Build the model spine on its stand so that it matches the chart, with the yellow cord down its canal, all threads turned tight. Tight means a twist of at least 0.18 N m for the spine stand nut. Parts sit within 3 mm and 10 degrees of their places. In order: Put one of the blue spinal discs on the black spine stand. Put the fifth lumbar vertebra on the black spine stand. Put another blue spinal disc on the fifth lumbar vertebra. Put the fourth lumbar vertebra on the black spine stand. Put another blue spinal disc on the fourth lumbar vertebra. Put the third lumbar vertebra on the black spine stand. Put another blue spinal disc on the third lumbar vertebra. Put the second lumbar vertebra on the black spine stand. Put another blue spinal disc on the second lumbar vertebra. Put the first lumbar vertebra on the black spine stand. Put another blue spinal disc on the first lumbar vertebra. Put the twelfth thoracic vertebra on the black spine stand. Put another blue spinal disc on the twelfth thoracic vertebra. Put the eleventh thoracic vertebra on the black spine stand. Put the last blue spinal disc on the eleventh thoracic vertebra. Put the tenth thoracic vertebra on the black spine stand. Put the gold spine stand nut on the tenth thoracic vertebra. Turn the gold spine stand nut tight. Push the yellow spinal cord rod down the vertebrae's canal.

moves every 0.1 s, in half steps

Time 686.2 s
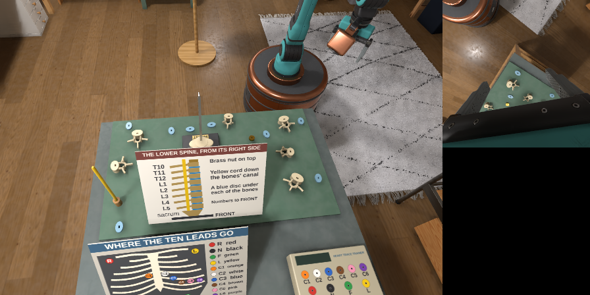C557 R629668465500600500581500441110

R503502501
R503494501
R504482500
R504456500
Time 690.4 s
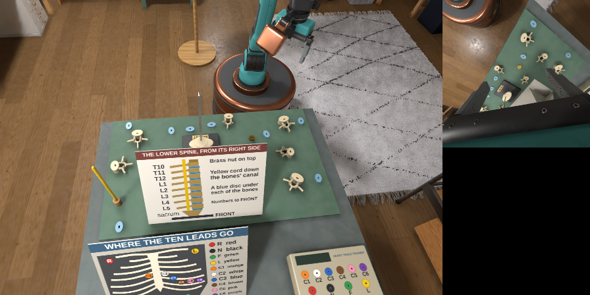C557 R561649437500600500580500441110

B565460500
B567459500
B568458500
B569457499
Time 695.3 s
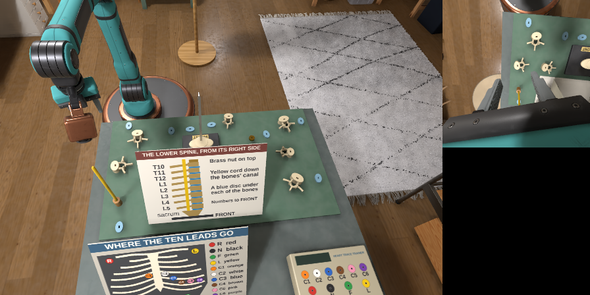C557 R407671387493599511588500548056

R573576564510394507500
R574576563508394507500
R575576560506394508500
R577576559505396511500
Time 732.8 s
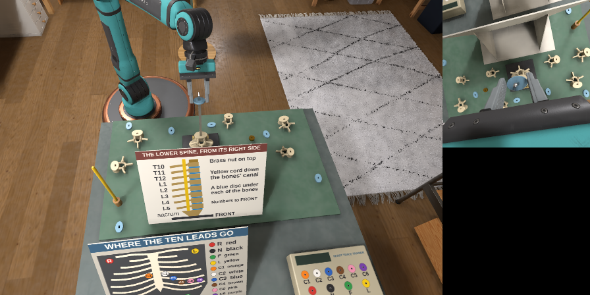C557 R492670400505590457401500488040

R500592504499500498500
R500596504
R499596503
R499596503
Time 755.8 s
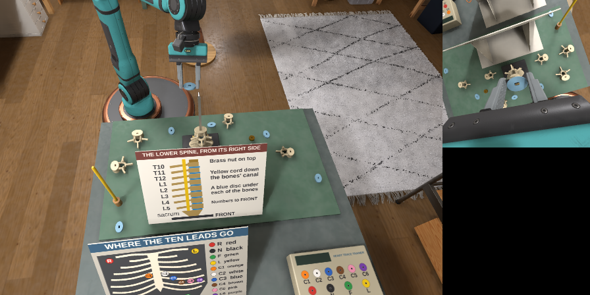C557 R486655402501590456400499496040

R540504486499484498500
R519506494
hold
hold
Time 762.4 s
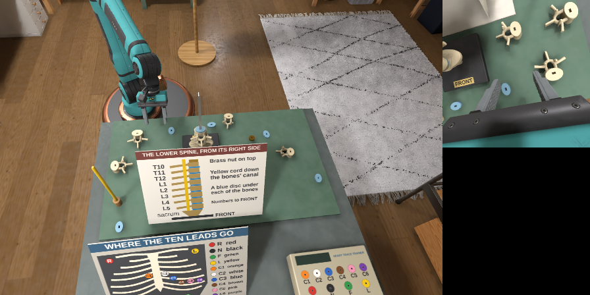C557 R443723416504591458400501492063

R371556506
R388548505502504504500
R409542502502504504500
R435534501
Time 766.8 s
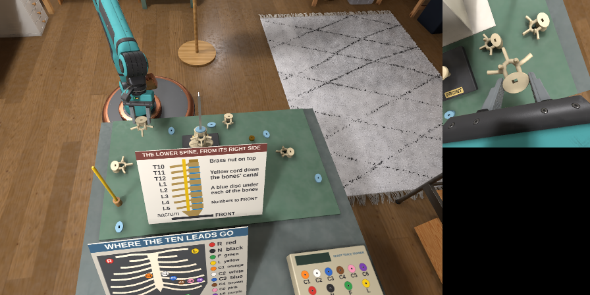C557 R434714413499592460400500501047

R588360476499506498500
R588360476497508499500
R588360476497508499500
R588360476498508501500
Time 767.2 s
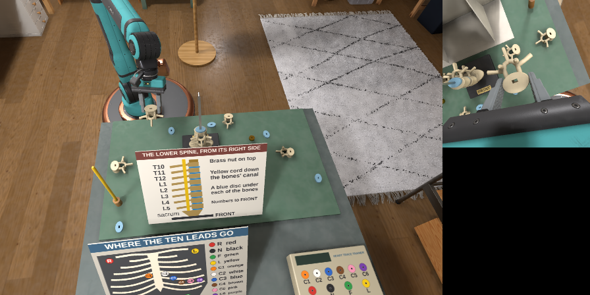C557 R449692409498591459400500506047

R588362476500508500500
R593364478500508500500
R596368479
R603374480
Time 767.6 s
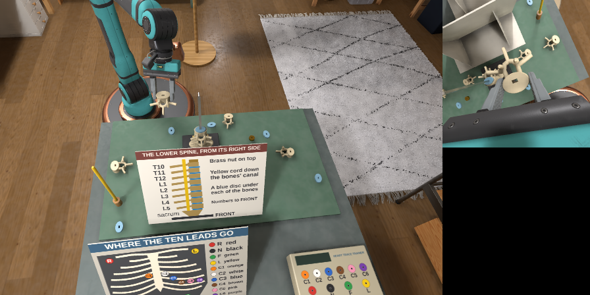C557 R464670405496592460400500510047

R608384482
R612406485
R611430487497496499500
R599460490497492499500
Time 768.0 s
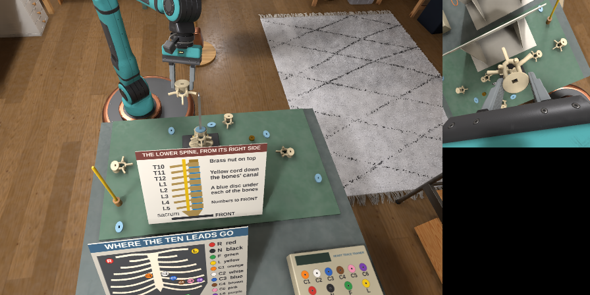C557 R479656402496592460400499509047

R583482493499490498500
R558498498500492500500
R537506499500494500500
hold
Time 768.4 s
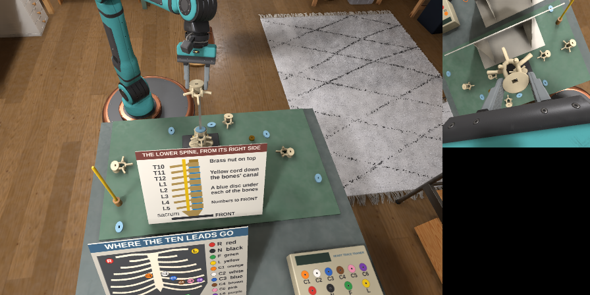C557 R491655401498591460400499505047

hold
R502500504
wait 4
R498496505
hold
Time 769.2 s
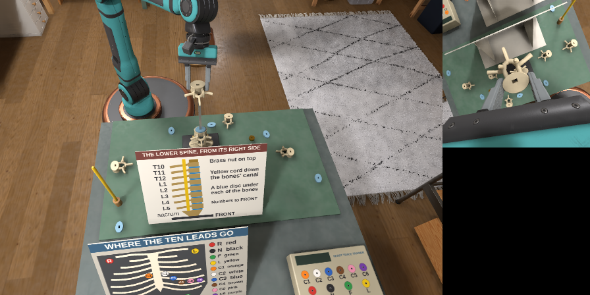C557 R491656401498591460400500504047

hold
R502500504502502499500
R505504502504504500500
R504508500
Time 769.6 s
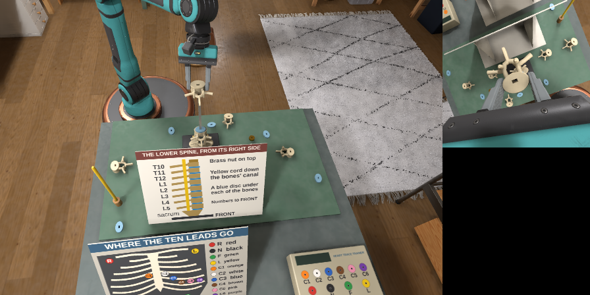C557 R491656402498592460400500505047

R503510501
R501512502
R499514503
R499520503
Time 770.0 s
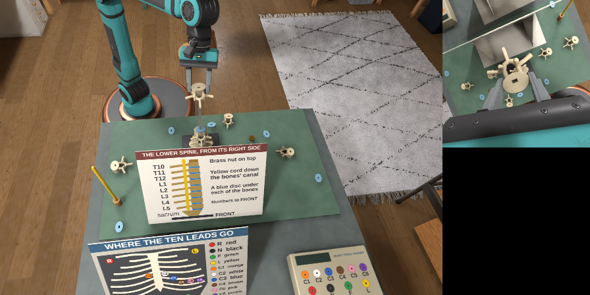C557 R492659401497592462400499506047

R499524503
R499530503
R500536504497500499500
R500550504
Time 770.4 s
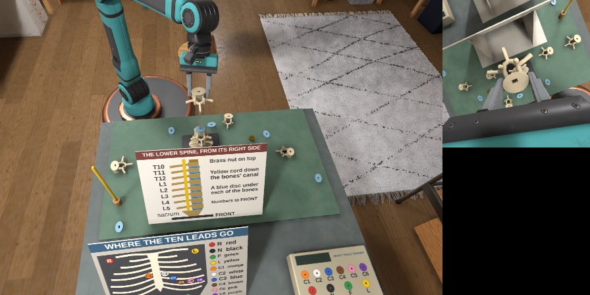C557 R492664401497592461400500506047

R502562504496500500500
R500580504497500499500
R500590504
R500596504
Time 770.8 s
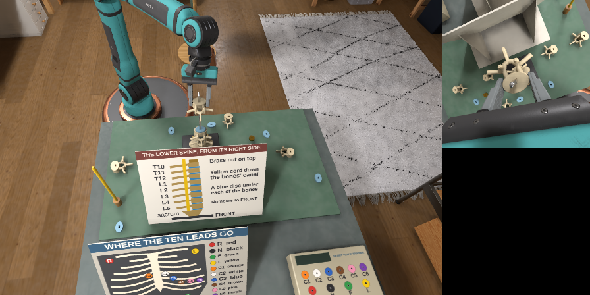C557 R492677401498591460400500506047

R499596503
R499598503
R499598503
R500594504
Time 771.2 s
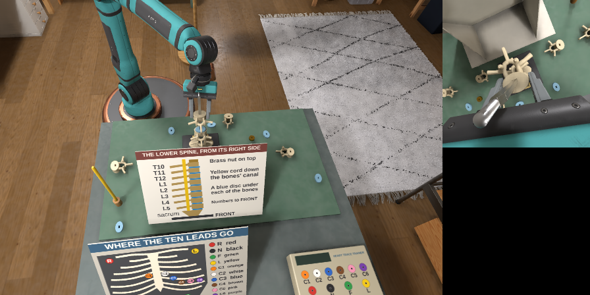C557 R492694401498591459400500506047

R500586504
R500568504
R500550504
R501530502
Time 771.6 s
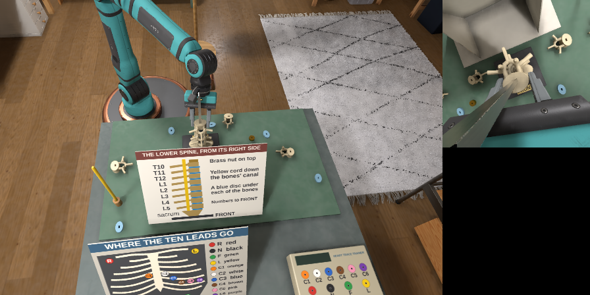C557 R492705401498591460400500506047

R499518503
R501508502
hold
hold
hold
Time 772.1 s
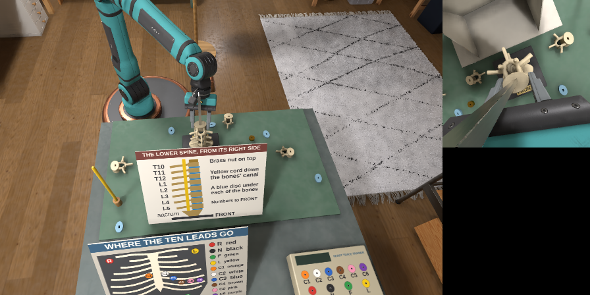C557 R492707401498591460400500506047

R499496503499500498514
hold
hold
hold
R501496506
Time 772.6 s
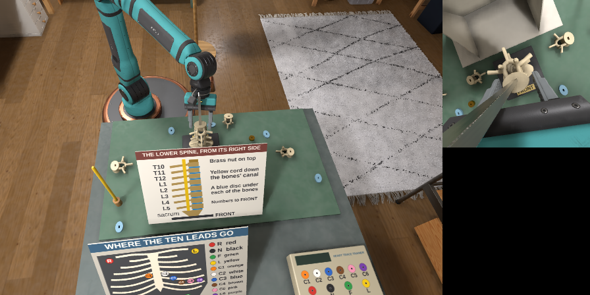C557 R492707401498591459400501506061

R501492513
R501486526
R500476544
R500466559
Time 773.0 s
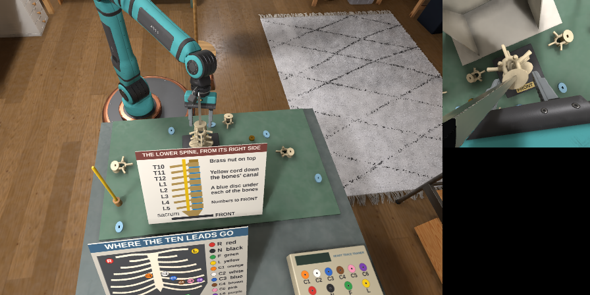C557 R492706404498592461400501506061

R501454574
R500456572
R500462564495502502500
R492480545495510504500
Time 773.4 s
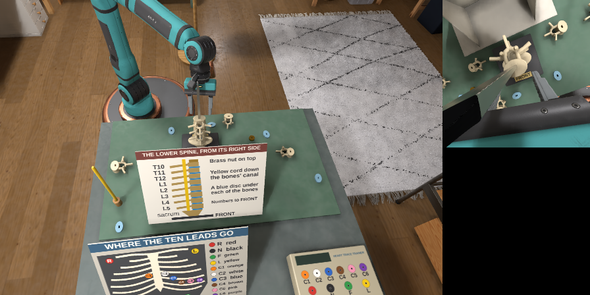C557 R492700415499592461400502506061

R481500531495522504500
R461524520494540505500
R439552515493562508500
R418578513493580508500
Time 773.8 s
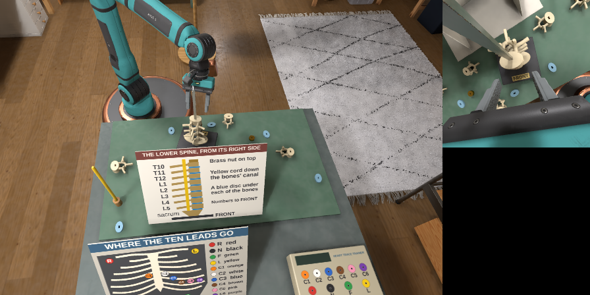C557 R487702419492592462403501525061

R402594516494594507500
R395598519495600504500
R394596524497602503500
R401592523499596503500
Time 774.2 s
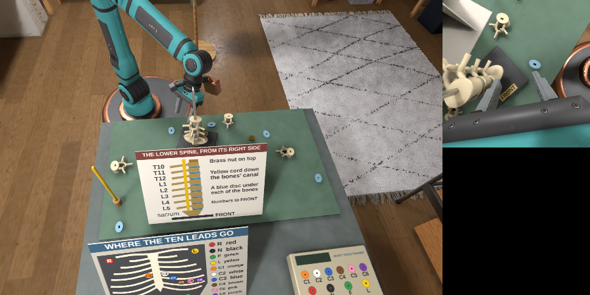C557 R471718421470591470430501571061

R416576523499588503500
R430562521499574503500
R446552516499562503500
R461542511501544502500
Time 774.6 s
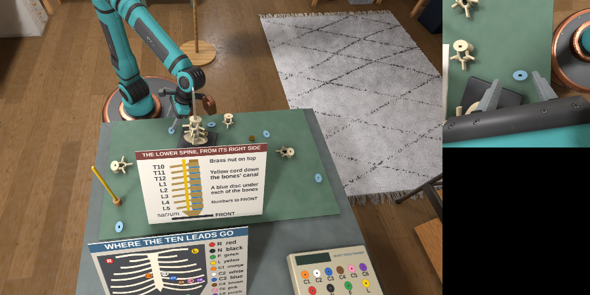C557 R458730424459590486468500595061

R475532507501528502500
R485520505500516500500
hold
hold
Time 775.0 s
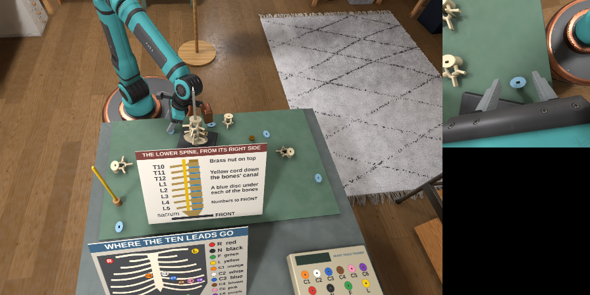C557 R455735424457590492481500598061

R499498503500500500500
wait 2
R503506501500498500495
R503516501500496500500
R504530500
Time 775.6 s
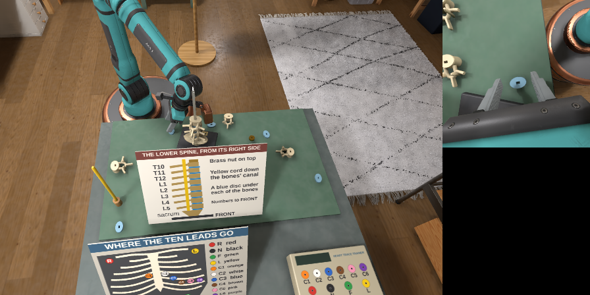C557 R455736424457590492481500598056

R503542501500496500500
R501544502
R499538503
R501526502
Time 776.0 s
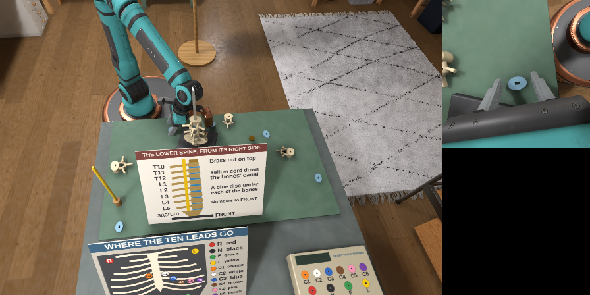C557 R455743424457590491479500598056

R501518502
hold
hold
hold
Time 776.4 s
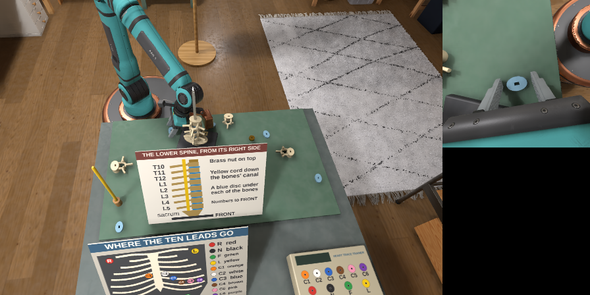C557 R456745424457590491479500598056

hold
R499498503500500500480
hold
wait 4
R499492503
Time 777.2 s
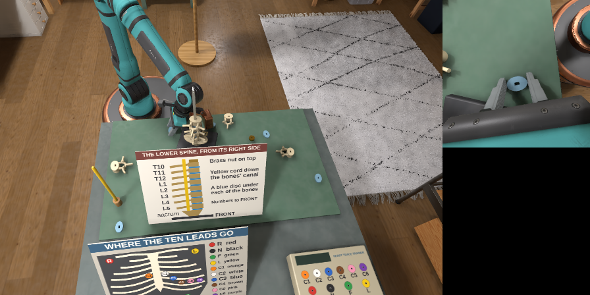C557 R456745424457590491479500598040

R499482503
R503462501500496500500
R505438498500490500500
R516410493500478500500
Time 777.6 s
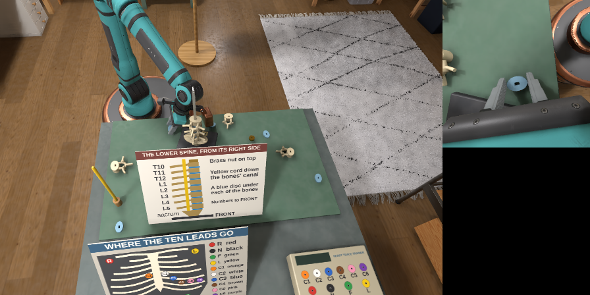C557 R456741424457590490477499597040

R527382486500462500500
R539364480498446501500
R549352478498432501500
R555350475498424501500
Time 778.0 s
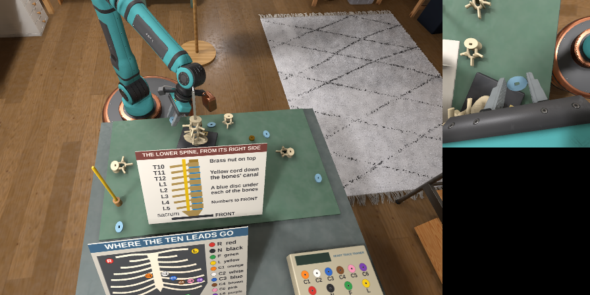C557 R461721421461590480453500588040

R558348478500418500500
R559348480500418500500
R560348482500420500500
R560348482498422501500
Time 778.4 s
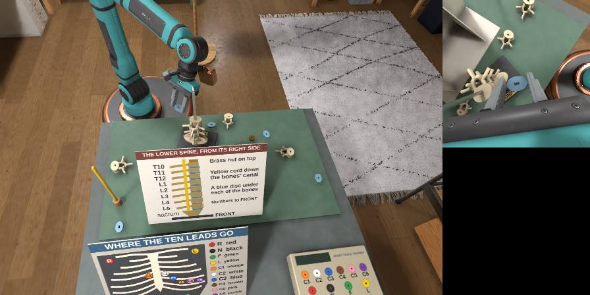C557 R471697417474590465419499558040

R562348481497426499500
R559350475497430499500
R559354469499436498500
R556368459500442500500
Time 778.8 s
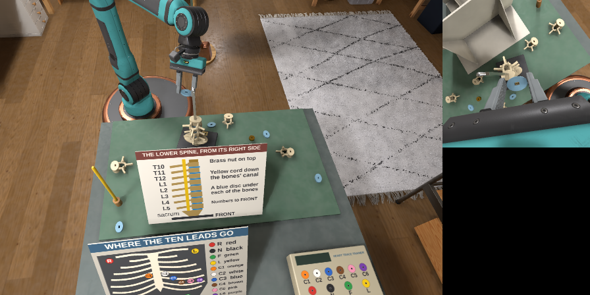C557 R481672413491590458402500521040

R554388449498450501500
R548416445498458501500
R541444444497468499500
R533468448497476499500
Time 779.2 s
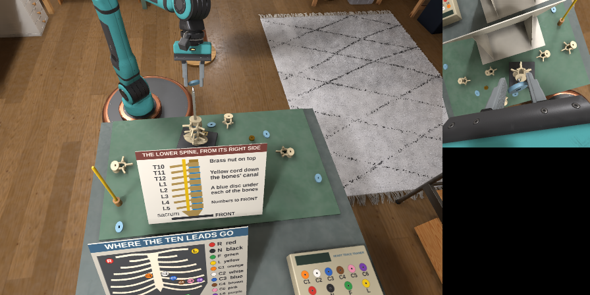C557 R489657405501590457400499495036

R522490461497484499500
R511500482
hold
hold
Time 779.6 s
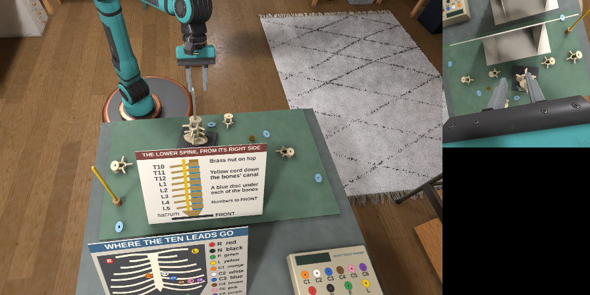C557 R492656400505590456401499488036

R499498503
hold
hold
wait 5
R500498509500498500520
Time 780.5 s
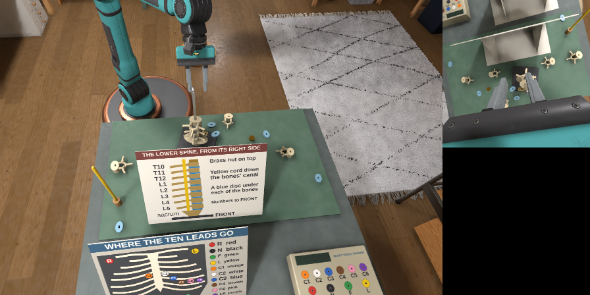C557 R491656400505590456401500488036

R501504517500496500500
R503526531500494500500
R507552545500490500500
R514588560500486500500
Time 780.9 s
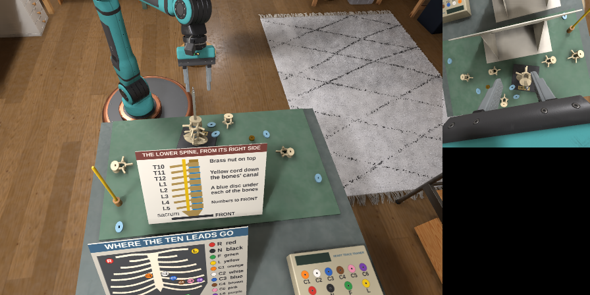C557 R492660404506590456401499485056

R522616567500482500500
R528638566500480500500
R537654558502476499500
R547664547504472498500
